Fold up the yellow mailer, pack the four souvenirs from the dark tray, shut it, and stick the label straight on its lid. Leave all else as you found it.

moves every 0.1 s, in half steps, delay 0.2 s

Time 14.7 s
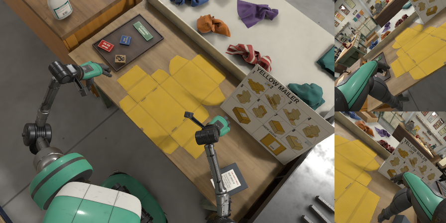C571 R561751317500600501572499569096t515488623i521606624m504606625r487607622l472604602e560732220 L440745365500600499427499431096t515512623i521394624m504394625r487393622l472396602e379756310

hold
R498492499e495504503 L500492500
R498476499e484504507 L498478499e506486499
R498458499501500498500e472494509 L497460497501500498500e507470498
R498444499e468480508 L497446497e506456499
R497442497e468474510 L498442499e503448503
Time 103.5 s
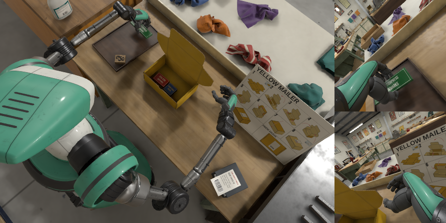C571 R572753362458547577588500548029t515525624i522569625m504569625r488568621l472570609e518748248 L483782466500600500422500437040t516485624i521430626m504430625r487431621l473433609e397738399

L476464393499498502500
L483464391499496502500
L494468390
L517476393499496502500
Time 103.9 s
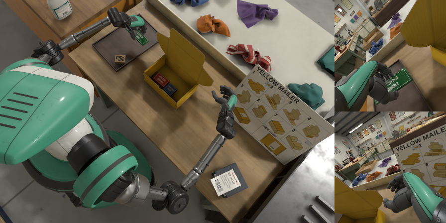C571 R572752362458547577588500548029t515525624i522569625m504569625r488568621l472570609e518748248 L478773446500600501423501436040t515485624i521430626m504430625r487431622l473433609e383740397

L541486399
L563494407499496502500
L575496414497496500500
L581500416497496500500
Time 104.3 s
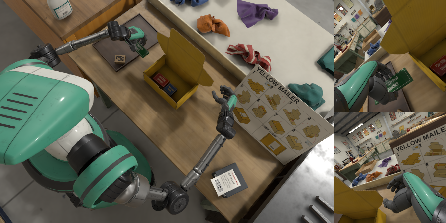C571 R572752362458547578588500548029t515525624i522569625m504569625r488568621l472570609e518748248 L481768425500600501425501433040t515485624i521430626m504430625r487430622l473433609e381743394

L580500418
L580500418500498500500
L580500418500496500500
L578508419e581502470
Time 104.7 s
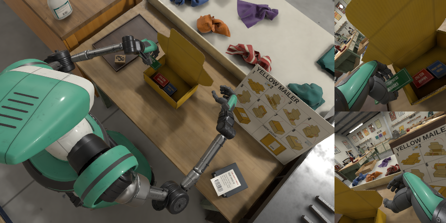C571 R572753362458547577588500548029t515525624i522569625m504569625r488568621l472570609e518748248 L497768407500600500427500432040t515485624i521430626m504430625r487430622l473433609e398748390

L575518424500496500500e572502468
L554544446
L526576472
L503590493
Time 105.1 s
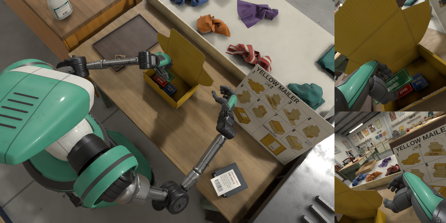C571 R572753362458547577588500548029t515525624i522569625m504569625r488568621l472570609e518748248 L513769391499600500429500430040t515485624i521430626m504430625r487430622l473433609e414749384

L497584500
L499568502
L500552500t500489499r500502499
L500528500t500495500i500503500m500501500r500501500
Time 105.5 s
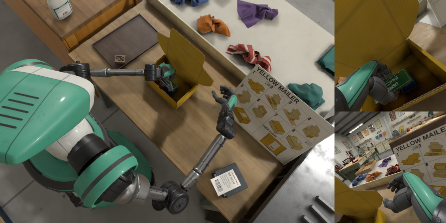C571 R572752362458547577588500548029t515525624i522569625m504569625r488568621l472570609e518748248 L516785388500600500429500429040t515485624i521430626m504430625r487430622l473433609e415753379

L498512499t500501500i500499500m500499500r500499500
Ll500499500
Lt500501500i500498500m500498500r500498500l500498500
Lt500502500i500498500m500497501r500497500l500497500
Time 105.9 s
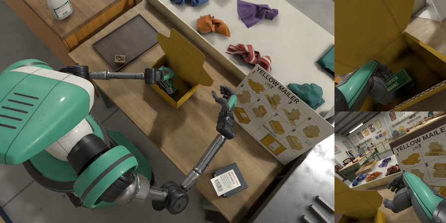C571 R572752362458547578588500548029t515525624i522569625m504569625r488568621l472570609e518748248 L517792388500600501429501430042t515486624i521429626m504430625r487430622l473433609e413754378

Lt500504500i500496500m500495501r500496500l500495500
Lt501505500i500492500m500489501r500491500l500489500
L497492500m500487501l500487500
L499456502m500486501l500491500
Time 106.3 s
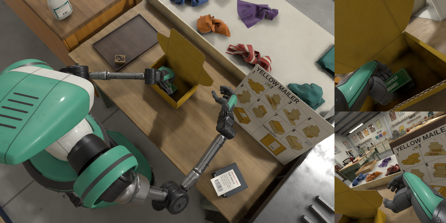C571 R572752362458547578588500548029t515525624i522569625m504569625r488568621l472570609e518748248 L517792388500600501429501430045t514488624i522426626m504429624r487427622l473430609e413754378

L502418501t500499500m500495500e515480520
L500400500t500496500m500502500
L485408506500496500500t500499500i499497499m500501500r500496500l500496500
L455432520499486502500
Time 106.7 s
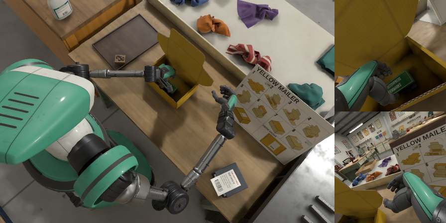C571 R572753362458547577588500548029t515525624i522569625m504569625r488568621l472570609e518748248 L516784388500600500429500429059t515492624i522420626m504415625r487419622l472417609e415753379

L427460536499476502500i500497500
L409482545500470500500
L402494547500468500500
L400500547500468503500e426504515
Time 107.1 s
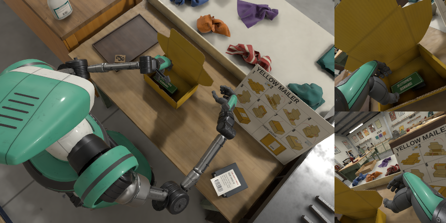C571 R572753362458547578588500548029t515525624i522569625m504569625r488568621l472570609e518748248 L509770391500600500436500423059t515490624i521417625m504417625r487416622l472414609e412751383

L400502547500468503500
L401502549502468501500
L401504549502468501500
L404508551499466502500
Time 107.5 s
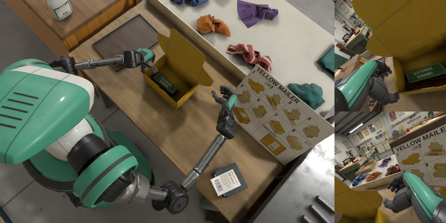C571 R572752362458547578588500548029t515525624i522569625m504569625r488568621l472570609e518748248 L489769401500600500454500411059t515490624i521416625m504416625r487416622l472413609e397752386

L409516555499466502500
L415530560500466503500e432490498
L421540562502468501500e437488498
L429548566502468501500
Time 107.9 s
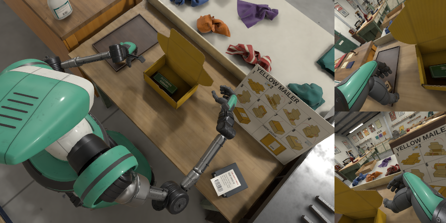C571 R572752362458547578588500548029t515525624i522569625m504569625r488568621l472570609e518748248 L470771411500600499476500403059t515490624i521416625m504416625r487416622l472413609e382752385

L442546556500472500500
L468526533
hold
L500500500502500501500
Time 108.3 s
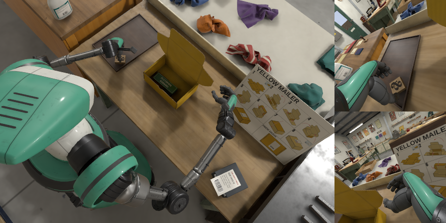C571 R572753362458547577588500548029t515525624i522569625m504569625r488568621l472570609e518748248 L455780424500600500498500400059t515490624i521416625m504416625r487416622l472413609e371750384

L501500498
hold
L501512498
L500540500
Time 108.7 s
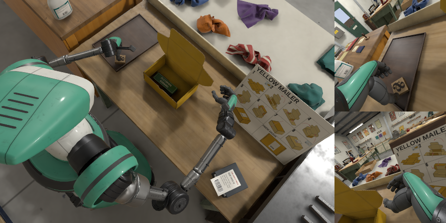C571 R572752362458547578588500548029t515525624i522569625m504569625r488568621l472570609e518748248 L454781425500600500500500400059t515490624i521416625m504416625r487416622l472413609e371750384

L500564500
L499566502
L500550500t500494500i500504500m500504500r500504500l500504500
L498526499i500505500m500505500r500505500
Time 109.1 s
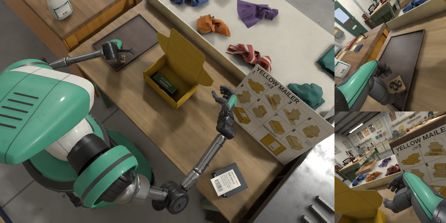C571 R572752362458547577588500548029t515525624i522569625m504569625r488568621l472570609e518748248 L454788425499600500500500400059t515490624i521416625m504416625r487416622l472413609e370751382

Lt500494500i500505500m500505500r500505500l500504500
Lt500496500i500505500m500505500r500505500l500504500
L500500500t500496500i500505500m500505500r500505500
Lt500496500i500505500m500505500r500505500l500504500
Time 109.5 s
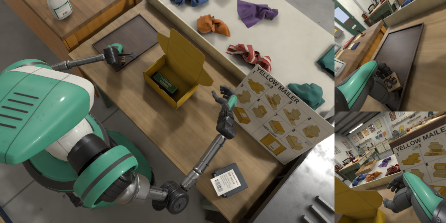C571 R572752362458547578588500548029t515525624i522569625m504569625r488568621l472570609e518748248 L454794425500600500500500400050t515485624i521420626m504421625r487420622l472418610e370753380

Lt500501500i500505500m500500501r500505500l500504500
Li500506500m500499500r500505500l500504500
Li500506500r501500500l500504500
Lt500496500i500501500m500501500r500501500l500505500
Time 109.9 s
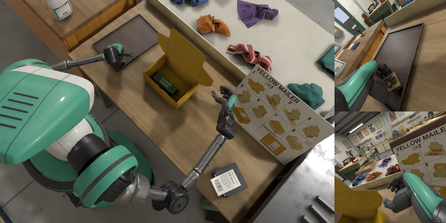C571 R572752362458547577588500548029t515525624i522569625m504569625r488568621l472570609e518748248 L454794425500600500500500400044t515484624i521425626m504425625r487426622l472423610e370753380

Lt500490499i500501499m500503499
Lt500486498i500504499m500504499r500502499
Lm500503499
Li499507499m500504500l500501500
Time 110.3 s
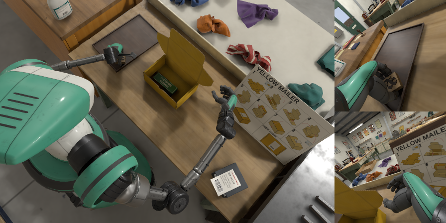C571 R572752362458547578588500548029t515525624i522569625m504569625r488568621l472570609e518748248 L454794425500600500500500400043t515484624i521426626m504425625r487427622l472428610e370753380

hold
hold
L500466500i500507499
L504432495e506488521
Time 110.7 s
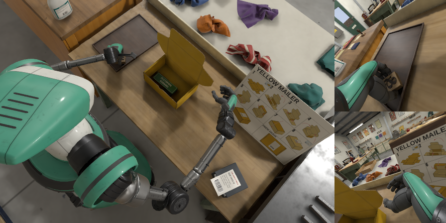C571 R572752362458547578588500548029t515525624i522569625m504569625r488568621l472570609e518748248 L454794425500600500500500400042t516483624i521426625m504426625r487427621l472429610e370753380

L518410484500506500500
L532414467500514500500
L552424449500524500500
L566436438499530502500
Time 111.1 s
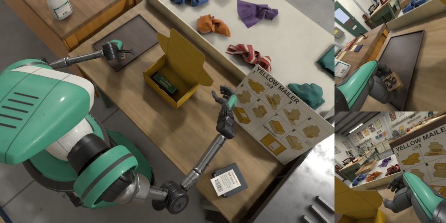C571 R572753362458547577588500548029t515525624i522569625m504569625r488568621l472570609e518748248 L455784424500600500499500400042t516483624i521426625m504426626r488427621l472430610e371751383

L580452434499532502500
L589466435498532499500
L596484439498532499500
L601494443498532499500e578500499
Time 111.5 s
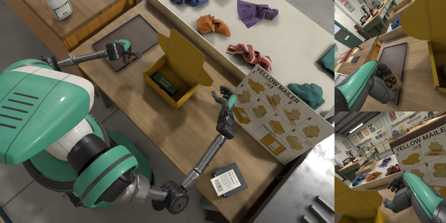C571 R572752362458547578588500548029t515525624i522569625m504569625r488568621l472570609e518748248 L468770412499600500480500402042t516483624i521426625m504426626r488427621l472430610e382752386

L601498446500530500500
L603500447500530500500
L604500445498532499500
L604500445498532499500
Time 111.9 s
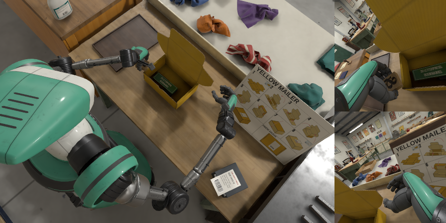C571 R572752362458547577588500548029t515525624i522569625m504569625r488568621l472570609e518748248 L488768400499600500458500409042t516483624i521426625m504426626r488427621l472430610e398752386

L602500444500530497500
L598506446500530497500
L579530456500524497500
L558560470498518499500e524500483
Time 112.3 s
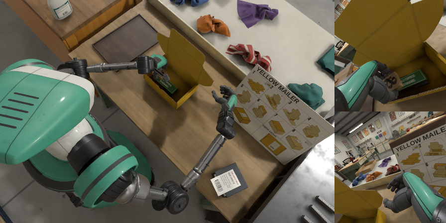C571 R572753362458547577588500548029t515525624i522569625m504569625r488568621l472570609e518748248 L509768389499600500439500420042t516483624i521426625m504426626r488427621l472430610e415750382

L530578486e500510487
L508580496e486514489
L499568502
L496548502t499491499i500505499m500503499r500501500
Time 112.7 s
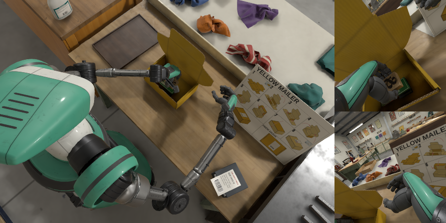C571 R572753362458547578588500548029t515525624i522569625m504569625r488568621l472570609e518748248 L522777382499600500429499430042t516483624i521426625m504426626r488427621l472430610e422750378

L499526502t500497500i500502500m500501500
Lt500501500i500499500m500499500r500499500l500499500
Lt500501500i500498500m500498500l500498500
Lt500501500i500498500m500498500r500497500l500497500
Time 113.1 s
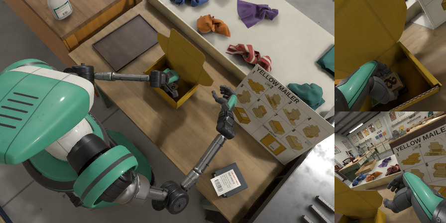C571 R572752362458547577588500548029t515525624i522569625m504569625r488568621l472570609e518748248 L522788382499600500429500429042t515484624i521426625m504426625r487426621l472430610e420752377

Lt500502500i500497500m500497500r500497500l500497500
Lt500505500i500494500m500493500r500493500l500493500
Lt500503500m500494500l501491500
R499500502 L498478499l501492500
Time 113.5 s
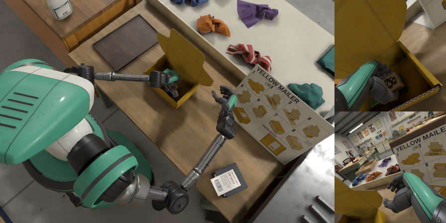C571 R572753362458547577588500548029t515525624i522569625m504569625r488568621l472570609e518748248 L522788382500600500429500429047t515485624i521424626m504424626r487424621l472427610e420752376

R493500505 L500438500r500498500l500494500
R492498506 L496406505500500497500
L488396511498500496500
L471412533492496488500t500493500i500506500m500506500r500506500l500505500
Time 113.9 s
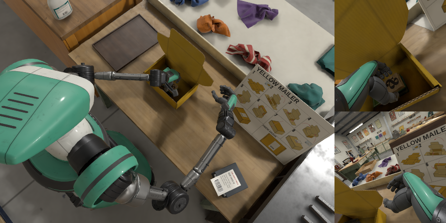C571 R572753362458547578588500548029t515525624i522569625m504569625r488568621l472570609e518748248 L522783382500600500429500429055t515489624i521419626m504418626r487418621l473417610e420751377

R499500502 L446436560481492476500t500487500i500511500m500512500r500512500l500510500
R499500502 L426456582474490466500t500488500i500512500m500512500r500512500l500510499e393518534
L417464590472490462500t500497500i500502500m500501500r500506500l500507499
L417468590472490462500t500493499i500504499m500502499r500503500l500505500
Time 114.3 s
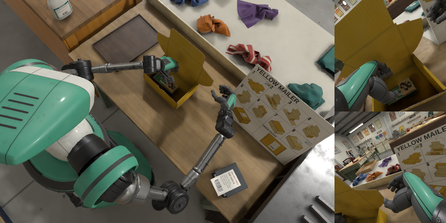C571 R571753363458547578588500548029t515525624i522569625m504569625r488568621l472570609e518748248 L517765388509599494431502427044t515483625i521424626m504424626r487424622l472421610e416750382

L418470588471490463500t500498500i500502500m500503500
L421470588471490463500i500503500m500503500
L424470587472488462500
L439476594470488460500m500501500
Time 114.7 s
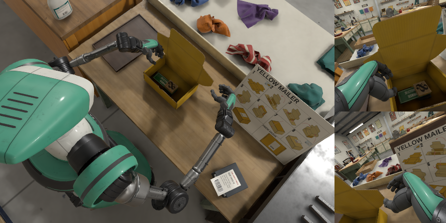C571 R571752363458547577588500548029t515525624i522569625m504569625r488568621l472570609e518749249 L501758405536590475438504422029t515474624i521431625m504430625r487431622l472429609e391753385

L462486603467488458500
L494500609466486457500
L528514605467486458500
L538516577477490468500
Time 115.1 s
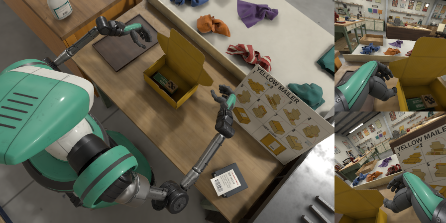C571 R571752363458547578588500548029t515525624i522569625m504569625r488568621l472570609e518749248 L490753424561570462445503417029t515475624i521432625m504431625r487431622l472430609e378753383

L525508539490494484500
hold
hold
L501500496500500500500
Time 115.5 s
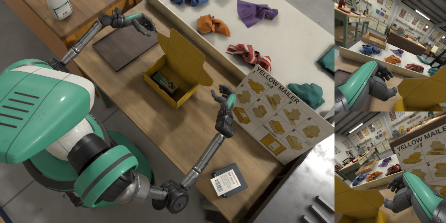C571 R571753363458547577588500548029t515525624i522569625m504569625r488568621l472570609e518749249 L495754440577547457451500413028t515475624i521432625m504432625r487431622l472430609e387755382

L501502498
hold
hold
R484500520 L520498482
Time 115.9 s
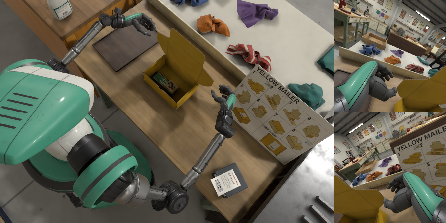C571 R571752363458547578588500548029t515525624i522569625m504569625r488568621l472570609e518749248 L495754440577547457451500413028t515475624i521432625m504432625r487431622l472430609e387755382

R467502543 L539498465
R456502554 L549500452
R456500547t500502500i499498500m500498500r500498500l500497501 L545500454t500497500i500503500m500503500r500503500l500503500
R472498528t500504500i499496500m500495500r500495500l500495501 L528500472t500495500i500505500m500505500r500505500l500505500
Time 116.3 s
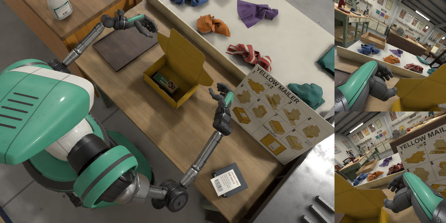C571 R568753367458547577588500548029t515525624i522569625m504569625r488568621l472570609e518749251 L499754437577547457451500413028t515475624i521432625m504432625r487431622l472430609e389756382

R487498510i500496500l500495500 L510498488t500495500i500505500m500505500r500505500l500505500
Rt500504500i500496500m500495500r500495500l500494500 Lt500495500i500505500m500506500r500505500l500506500
Rt500503500i500496500m500495500r500495500l500494500 Lt500496500i500505500m500506500r500505500l500506500
Rt499503500i500496500m500495500r500495500l500495500 Lt500495500i500505500m500506500r500505500l500506500
